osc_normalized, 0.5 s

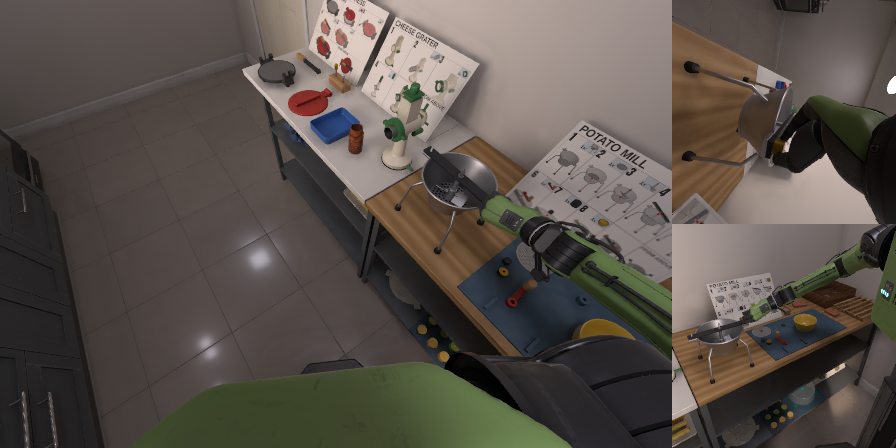R 483 -447 1070, 75 -46 -48, 52 85 -1, 9, tips 15 28 124, 16 62 125, 7 43 66, -10 33 66. Base. Camera 118 -7 1633, 52 -5 -85, -10 -99 0

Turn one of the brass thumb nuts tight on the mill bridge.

[0.018, 0.002, 0.006, 0.058, 0.065, -0.501, 1.00, 0.000, 0.000, 0.000, 0.000, 0.000, 0.000, 0.000, 0.000, 0.000, 0.000, 0.000, 0.000, 0.000, 0.000, 0.000]
